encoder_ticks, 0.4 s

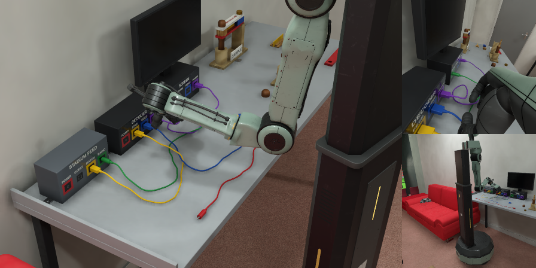R joints -32 2 105 -48 -100 110, 536 78 98, 41 -3 -91, 12 -99 9, 12, tips 22 34 129, 23 79 131, 8 52 90, -13 49 79. Torso joints 720. Base. Camera -642 1056 1073, 60 -58 -56, -70 -72 0
1687,2066,3240,1496,910,3298,12,22,34,129,23,79,131,8,52,90,-13,49,79,720,0,0,2048

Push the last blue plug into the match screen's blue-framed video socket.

1795,2042,3296,1497,835,3334,12,22,34,129,23,79,130,8,53,90,-13,48,79,720,0,0,2048
